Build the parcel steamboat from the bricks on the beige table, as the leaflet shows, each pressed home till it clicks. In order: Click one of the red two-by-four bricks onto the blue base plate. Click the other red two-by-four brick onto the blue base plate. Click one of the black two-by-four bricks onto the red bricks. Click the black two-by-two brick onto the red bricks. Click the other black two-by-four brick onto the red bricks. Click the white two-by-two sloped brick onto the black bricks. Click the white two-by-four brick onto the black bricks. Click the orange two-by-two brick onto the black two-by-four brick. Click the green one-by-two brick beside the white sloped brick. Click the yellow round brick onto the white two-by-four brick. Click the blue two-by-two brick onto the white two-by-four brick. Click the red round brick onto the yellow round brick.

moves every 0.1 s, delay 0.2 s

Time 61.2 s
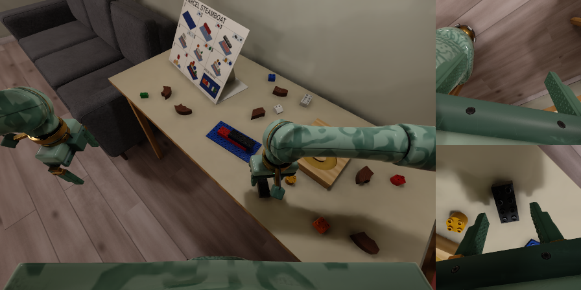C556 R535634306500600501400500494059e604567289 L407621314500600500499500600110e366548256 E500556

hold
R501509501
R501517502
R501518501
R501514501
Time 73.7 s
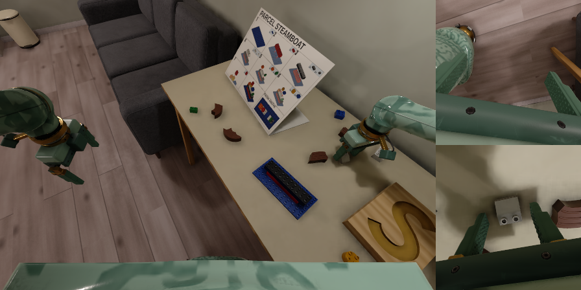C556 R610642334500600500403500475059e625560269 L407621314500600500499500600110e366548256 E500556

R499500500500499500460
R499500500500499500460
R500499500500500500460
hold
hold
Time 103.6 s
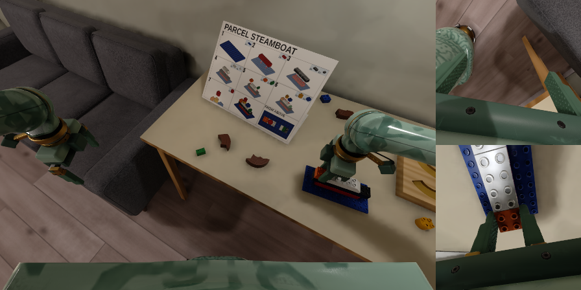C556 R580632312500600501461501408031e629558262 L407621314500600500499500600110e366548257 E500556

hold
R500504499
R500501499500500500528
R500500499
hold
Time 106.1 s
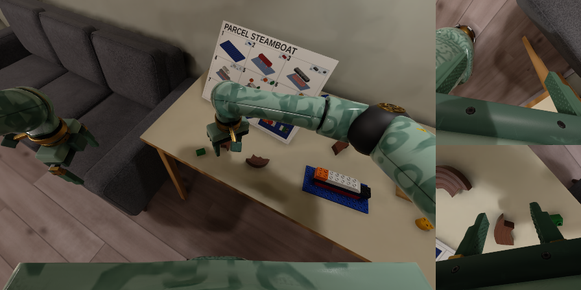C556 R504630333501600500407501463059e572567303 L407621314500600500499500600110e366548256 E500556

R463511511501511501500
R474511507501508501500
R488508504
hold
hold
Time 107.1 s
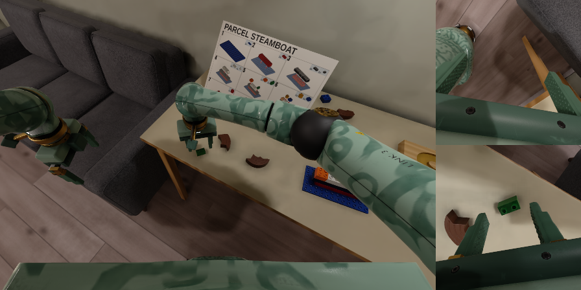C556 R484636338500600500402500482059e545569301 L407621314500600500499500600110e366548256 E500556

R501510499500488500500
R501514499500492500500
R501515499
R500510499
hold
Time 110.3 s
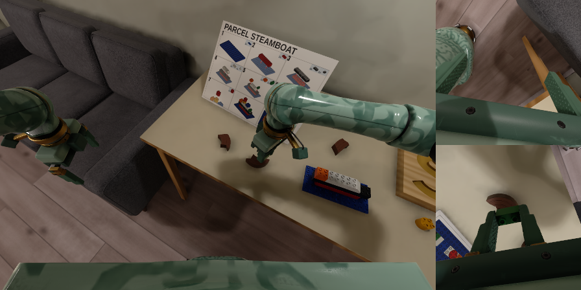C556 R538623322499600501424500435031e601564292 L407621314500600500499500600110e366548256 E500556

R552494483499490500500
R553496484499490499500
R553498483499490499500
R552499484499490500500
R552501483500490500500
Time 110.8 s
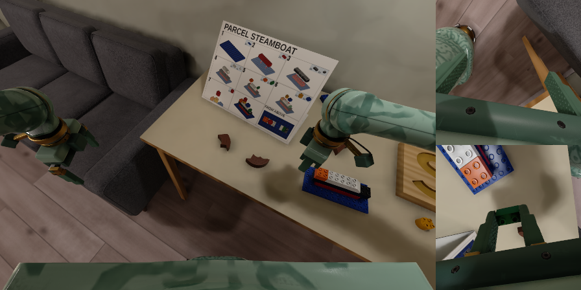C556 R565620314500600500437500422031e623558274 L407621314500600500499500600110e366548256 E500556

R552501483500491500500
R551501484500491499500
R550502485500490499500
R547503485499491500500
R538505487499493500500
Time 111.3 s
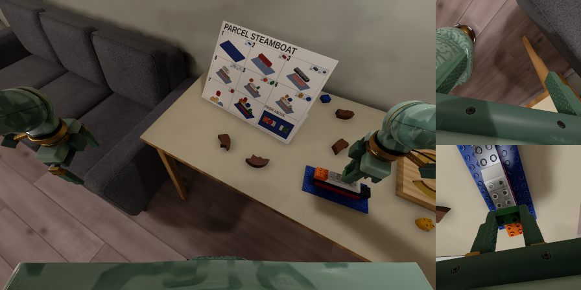C556 R592621305500600500452500413031e635548252 L407621314500600500499500600110e366548256 E500556

R526507491500495500500
R514506495
hold
hold
hold
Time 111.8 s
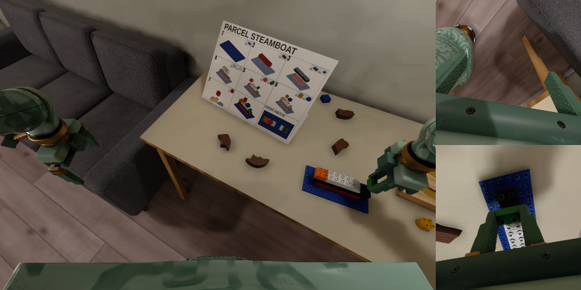C556 R607624301500600500460500408031e638542240 L407621314500600500499500600110e366548256 E500556

hold
R500503500501499500500
R500506500
R500509500501499500500
R500511500
R499510500
R498507500
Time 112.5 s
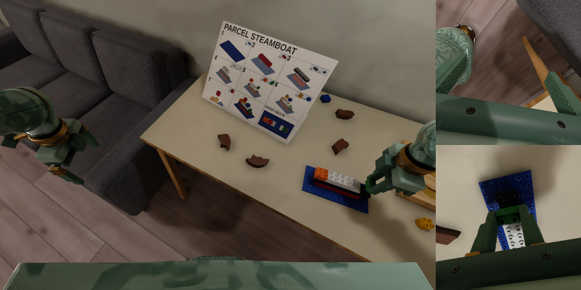C556 R607626301500600501461501408031e638542241 L407621314500600500499500600110e366548256 E500556

R499505500
R499503500
hold
hold
hold
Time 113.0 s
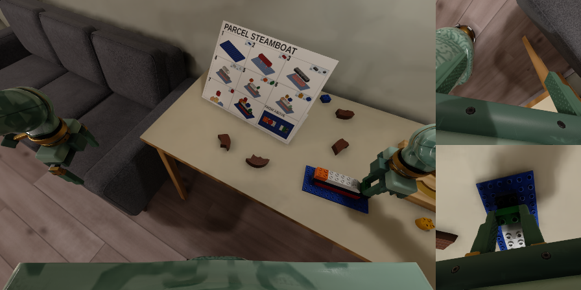C556 R607630301500600501461501408031e638544242 L407621314500600500499500600110e366548256 E500556

R500500500
R500501499500501500500
R500502499
R500503500
R500505500
R501506499
R501507499
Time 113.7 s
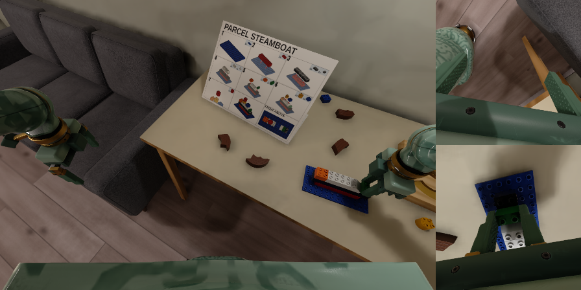C556 R606631301500600501460501408031e637544242 L407621314500600500499500600110e366548256 E500556

R500507499
R500508499
R501508499499500500500
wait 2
R501504499
R501501499499500500527
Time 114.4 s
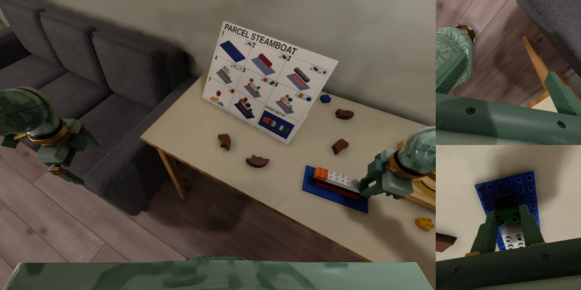C556 R607632301500600502461502408031e638545243 L407621314500600500499500600110e367549257 E500556

hold
R500500500
hold
R500496500
R503486498
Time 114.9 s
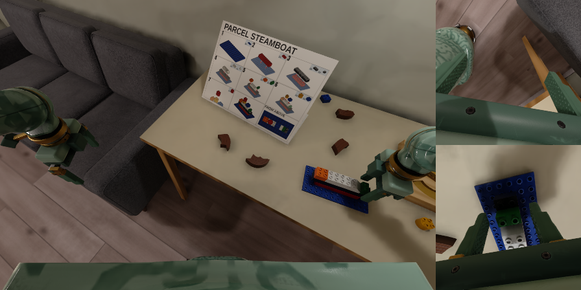C556 R607632301500600501461501408058e637545243 L407621314500600500499500600110e366548256 E500556

R508476495500502500500
R522479487500504500500
R536490480500507500500
R543500475499508500500
R544506475499508500500
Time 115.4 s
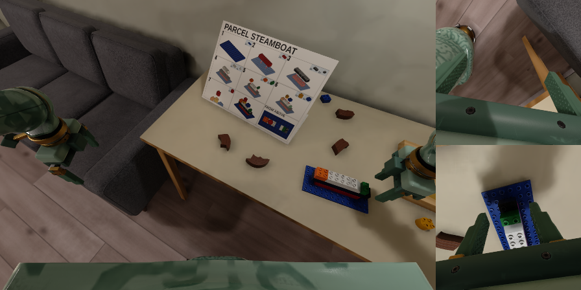C556 R613624297501600501457501410058e639540237 L407621314500600500499500600110e366548256 E500556

R544510475500508500500
R543513476500508500500
R541514476500507500500
R538514478500506500500
R530514483500505500500
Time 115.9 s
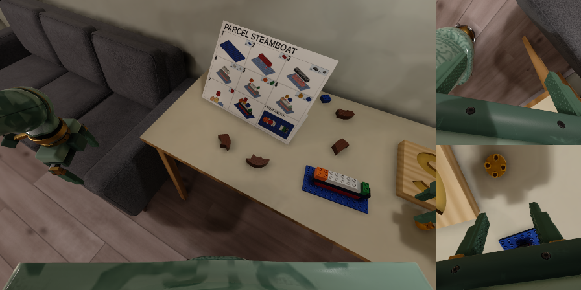C556 R636629285500600501444500417058e638530227 L407621314500600500499500600110e366548256 E500556

R520514489500504500500
R509509494
R503503498
hold
hold
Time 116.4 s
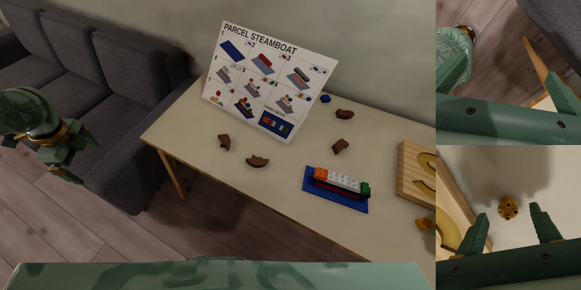C556 R648636278500600501438500421058e638530226 L407621314500600500499500600110e366548256 E500556

R499501500500495500500
R499502501500490500500
R499502502500485500500
R499502502500483500500
R499503502500482500500
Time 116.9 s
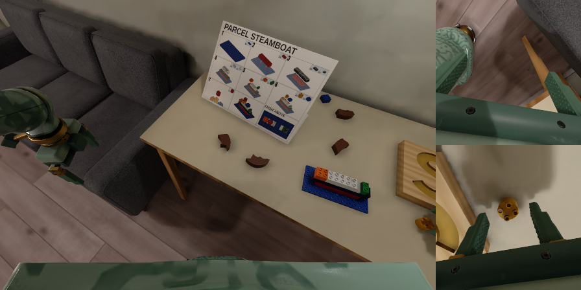C556 R648636278500600500446500416058e638531227 L407621314500600500499500600110e366548256 E500556

R499503502500482500500
R500504501500482500500
R500505501500484500500
R500512501500489500500
R500517500500495500500
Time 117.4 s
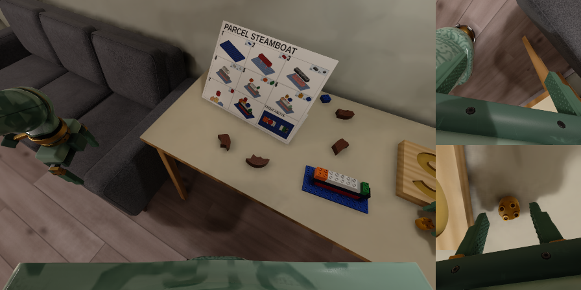C556 R647638279500600500477500403058e638532228 L407621314500600500499500600110e366548256 E500556

R500513500500498500500
R500504500
hold
R500499499500500500460
R500500500500500500460
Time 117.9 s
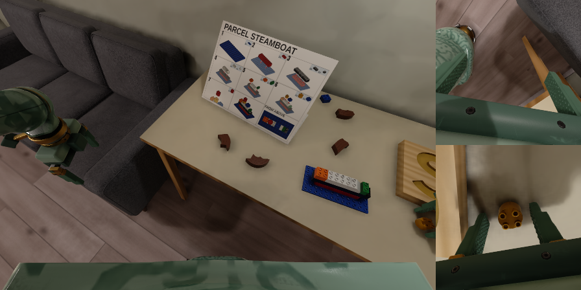C556 R647643280500600500484500401058e639535231 L407621314500600500499500600110e366548256 E500556

R500500500500500500460
R500499500500500500490
R500499500500500500490
R500500500500501500490
hold
R500500499500500500500
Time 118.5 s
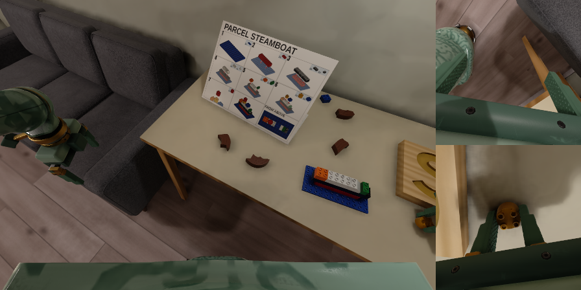C556 R647643280500600500484500401030e639535231 L407621314500600500499500600110e366548256 E500556

hold
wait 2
R498485501
R495472503e499487485
R483467509500502500500
R469471515500504500500
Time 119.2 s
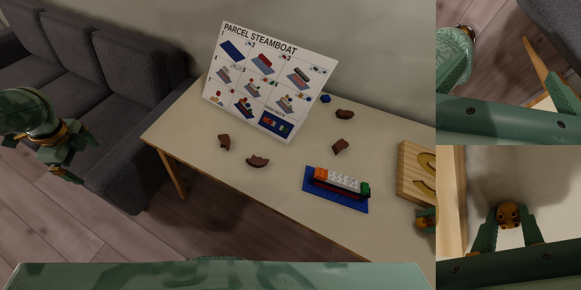C556 R647641280500600500484500401030e638534229 L407621314500600500499500600110e366548256 E500556

R460476520500505500500
R457479523500505501500
R456481523500505501500
R456482522500505500500
R455487522500505500500
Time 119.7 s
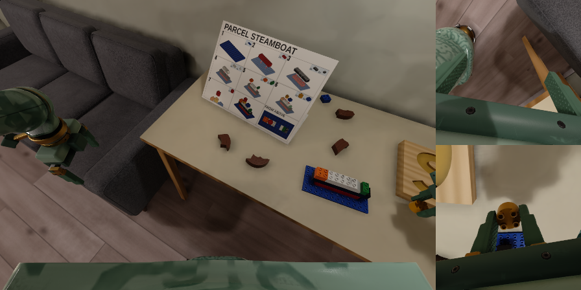C556 R631627288500600501478501403030e638531227 L407621314500600500499500600110e366548256 E500556

R454492523500505500500
R454497524500505500500
R453499524500505500500
R454501523500506500500
R457503521500505500500e490522536
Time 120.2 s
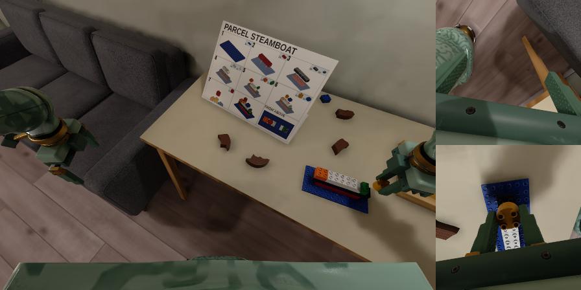C556 R607621300500600500469500405030e638540239 L407621314500600500499500600110e366548256 E500556

R466506517500504501500
R477507512501503501500
R488506505
hold
hold
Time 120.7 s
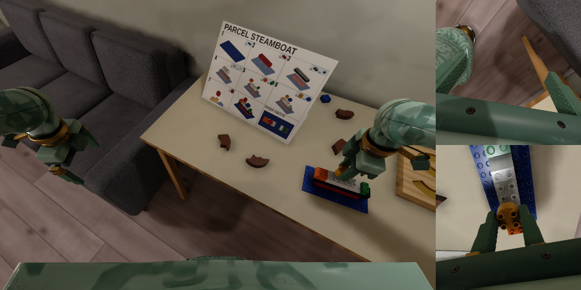C556 R588623309500600500461500408030e633552255 L407621314500600500499500600110e366548256 E500556

hold
R499502498
R498505497
R498505497
hold
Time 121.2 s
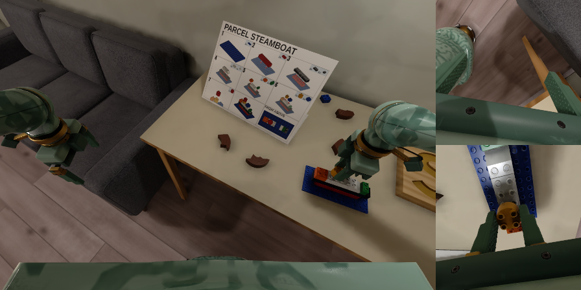C556 R586624309499600500461500408030e633552256 L407621314500600500499500600110e366548256 E500556

R500501500
hold
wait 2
R500500499
R501501499
R501502499
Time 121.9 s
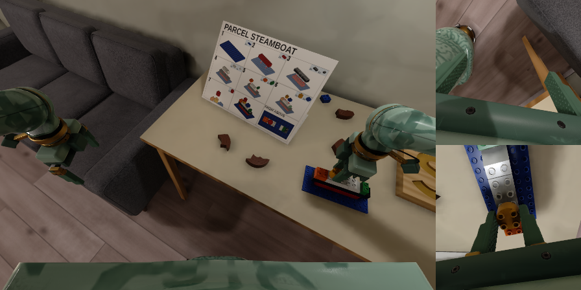C556 R586626309499600500461500408030e633553256 L407621314500600500499500600110e366548256 E500556

R500503500
R500505500
R500506500
R500508499
R500508499
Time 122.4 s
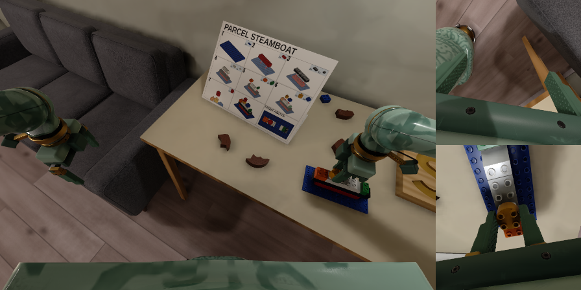C556 R586627309500600501461500408030e633553256 L407621314500600500499500600110e366549257 E500556

R500508499500500500500
hold
hold
R500504499
R500501499500500500528
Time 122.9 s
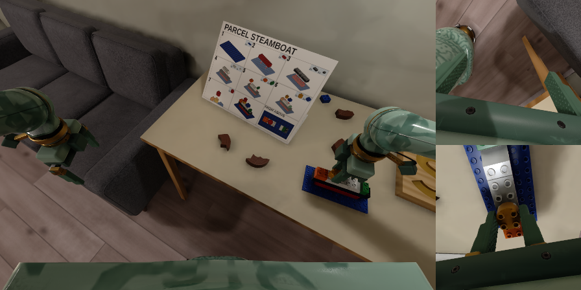C556 R586627310500600501461501408030e633554257 L407621314500600500499500600110e366549257 E500556

R500500499
hold
hold
R501497500
R504486497
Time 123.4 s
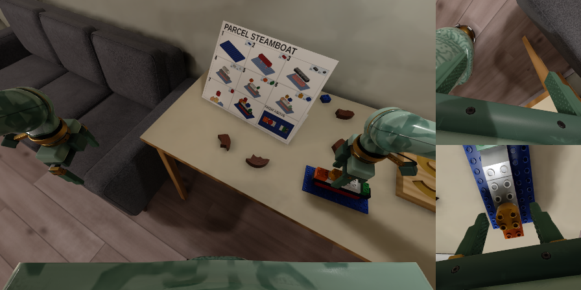C556 R586627309500600501461501408058e633554256 L407621314500600500499500600110e366548257 E500556

R510474491499501500500
R523478478
R536489467500502500500
R542500461500503500500
R542507461
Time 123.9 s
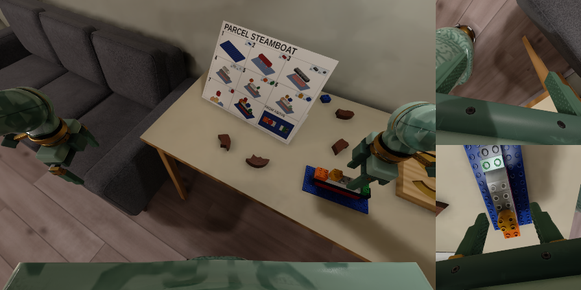C556 R593620303500600501460501408058e636548250 L407621314500600500499500600110e366548256 E500556

R541512462499502500500
R541513463499502500500
R540514464499502500500
R535514468500502500500e496484479
R521509481e498492486
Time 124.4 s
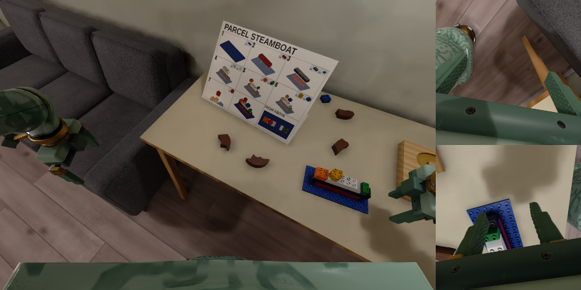C556 R615625283500600500456500410058e638531228 L407621314500600500499500600110e366548256 E500556

R507502493
R501499499
hold
B500500501
B501497508
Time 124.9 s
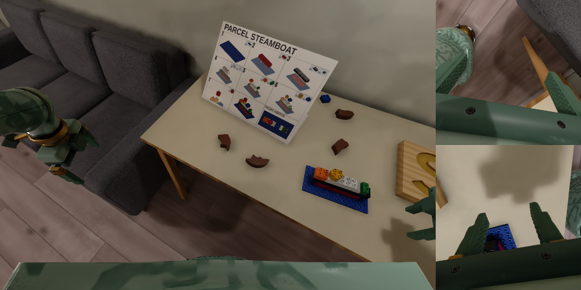C556 R623628276500600500455500411058e637527222 L407621314500600500499500600110e366549257 E500556

B503490520
B506482535
B508476549
B510471560
B512467568
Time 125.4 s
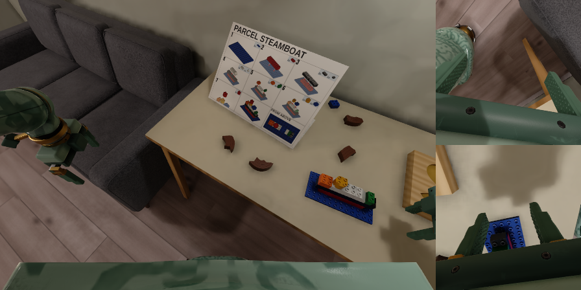C556 R623628276500600501455501411058e636527219 L407621314500600500499500600110e366549259 E500556

B513464573
B513464574
B512465572
B511467566
B510471558
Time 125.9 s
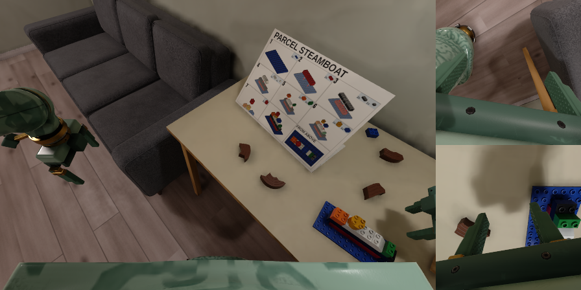C556 R623628276500600500455500411058e635527218 L407621314500600500499500600110e365549260 E500556

B508477546
B505484532
B502492517
hold
hold
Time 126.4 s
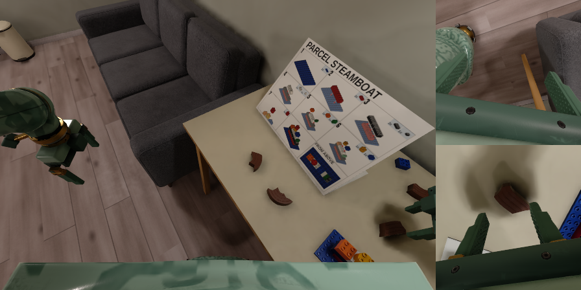C556 R623628276500600500455500411058e637527221 L407621314500600500499500600110e366548257 E500556

hold
hold
R510499513502501499500
R520499526504501498500
R528500538504501498500
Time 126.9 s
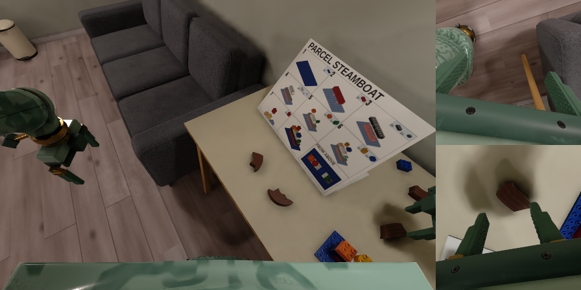C556 R623628277500600500454501411058e637527222 L407621314500600500499500600110e366549256 E500556

R532500543504502498500
R534501545505502497500
R535503545505502497500
R534505545505502497500
R534506546505502496500
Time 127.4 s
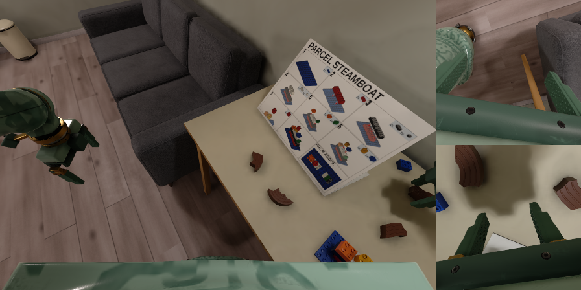C556 R639628298504600508452509413058e639534230 L407621314500600500499500600110e366549257 E500556

R534508545505502496500
R532510542505502497500
R525511533505501497500
R518511523505501496500
R510507512
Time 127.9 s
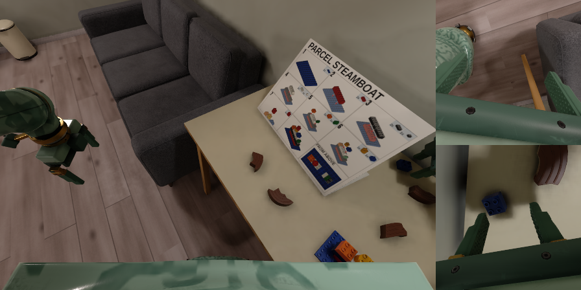C556 R656632321508598516449518416058e636547246 L407621314500600500499500600110e366548256 E500556

hold
hold
hold
R500501500496498498500
R500503501492497496500
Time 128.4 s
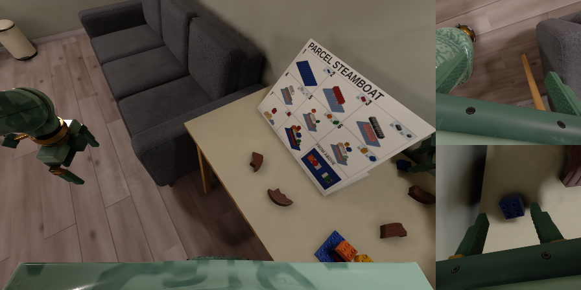C556 R659635325511598519449522417058e635551252 L407621314500600500499500600110e366549257 E500556

R499503503491496495500
R499504503491495495500
R499505503491494495500e492505519
R499508502491494495500
R500510501491496495500
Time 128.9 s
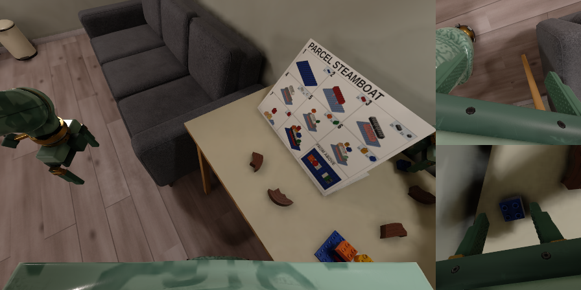C556 R659637326517598506457513411058e632554257 L407621314500600500499500600110e366549257 E500556

R501511499491499494500
R501509498491500494500
R501507498492501495500
R501503499495501496500
hold
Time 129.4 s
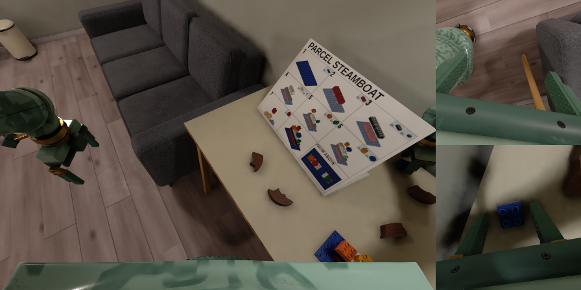C556 R659642326526596491461502408058e627558267 L407621314500600500499500600110e366548257 E500556

hold
R500500499500500500460
R500500499500500500460
R500500500500500500460
R500500500500500500490
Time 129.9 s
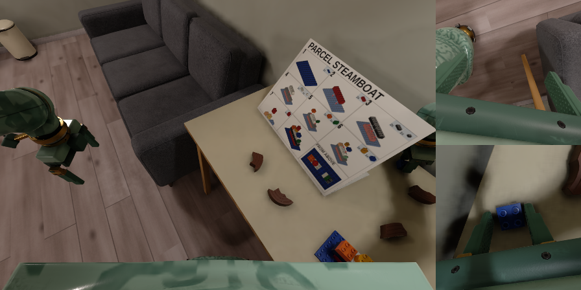C556 R659643326529595488461500408031e625560270 L407621314500600500499500600110e366549257 E500556

R500499500500500500490
R500499499500500500490
hold
hold
R500500500
hold
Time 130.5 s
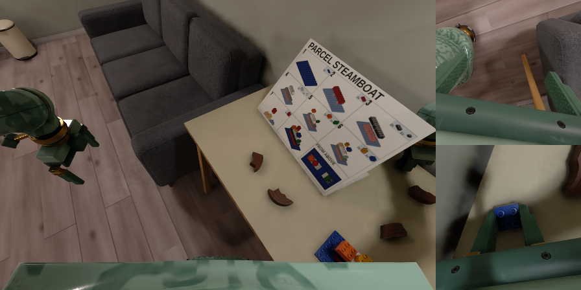C556 R660643326529595488461500408031e625560270 L407621314500600500499500600110e366549257 E500556

hold
hold
R499486499501500503500
R496473497502500505500
R488469485503501506500
R479473472502502506500
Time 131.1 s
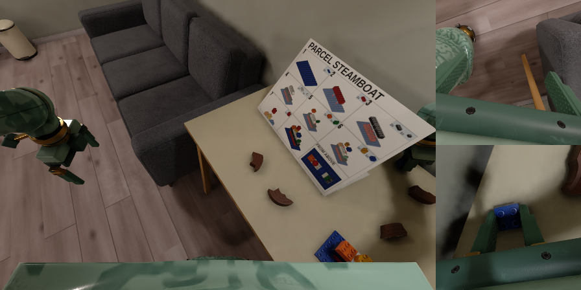C556 R659641326527595488461500408031e626559269 L407621314500600500499500600110e366548256 E500556

R474479462502503506500
R471486459502503507500
R469490457502503507500
R469492457502503507500
R469494457502503507500
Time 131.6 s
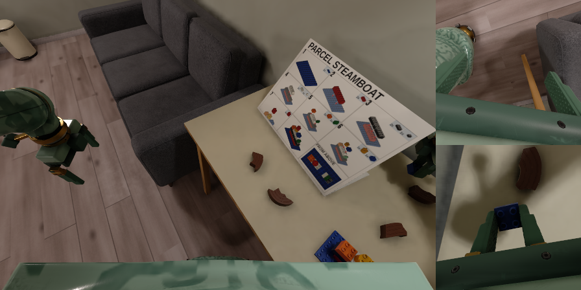C556 R649628312518598493458501409031e636546249 L407621314500600500499500600110e366549257 E500556

R469496457502503507500
R469497456502503506500
R469498457502503506500
R470499460502503507500e497481469
R473500465502503506500e496485473
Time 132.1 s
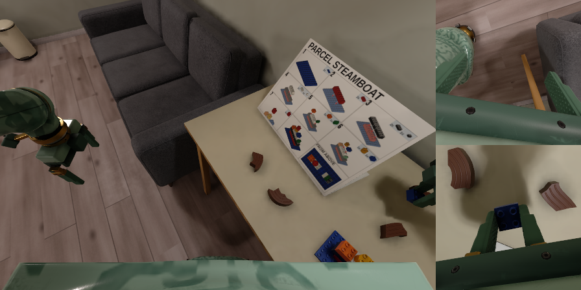C556 R633625290508600497453501411031e639534229 L407621314500600500499500600110e366548257 E500556

R483500478502502504500
hold
hold
hold
hold
